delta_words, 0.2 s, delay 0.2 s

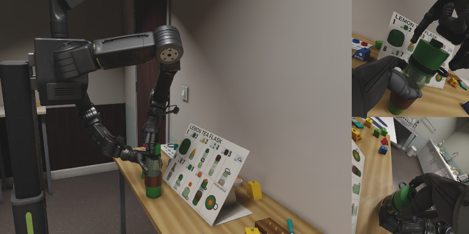R -80 378 1047, -1 100 1, -25 1 -97, 72, tips 13 -3 104, 20 82 105, 6 82 105, -8 34 56, -18 33 50. L -82 465 1048, 59 40 -70, -76 0 -65, 55, tips 13 -6 105, 19 -73 106, 5 -74 105, -8 -36 47, -18 -35 43. Base. Camera 586, 0 24 97, 100 -2 0

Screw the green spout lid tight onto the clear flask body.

R left 1 down 1 near 1 ccw 7t500500500m500500500r500500500l500500500 L right 0 tipaway 0 close 15t501469494i499515499m500517497r500501500l500500500
